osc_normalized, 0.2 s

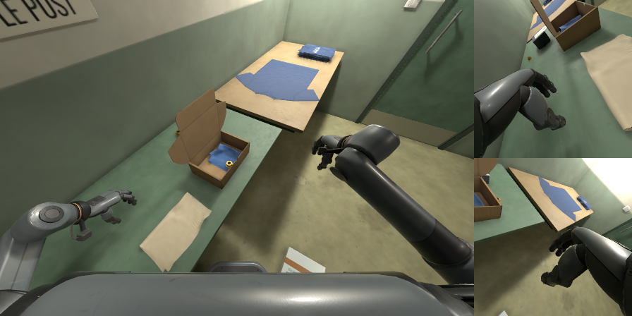R 472 -295 236, 2 0 -100, 99 -14 2, 50, tips 17 13 124, 27 80 125, 6 80 124, -16 80 121. L 334 424 94, 0 -1 -100, -95 31 0, 56, tips 17 -10 124, 27 -83 124, 6 -83 124, -16 -83 121. Base. Head 0 52. Camera 125 0 686, 61 0 -79, 0 -100 0

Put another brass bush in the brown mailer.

[0.000, 0.000, 0.000, 0.000, 0.000, 0.000, -0.05, 0.000, 0.000, 0.000, 0.000, 0.000, 0.000, 0.000, 0.000, 0.000, 0.000, 0.000, 0.000, -0.095, 0.268, -0.012, 0.008, -0.006, 0.107, -0.16, 0.000, 0.000, 0.000, 0.000, 0.000, 0.000, 0.000, 0.000, 0.000, 0.000, 0.000, 0.000, 0.000, 0.000, 0.000, 0.000, 0.000]
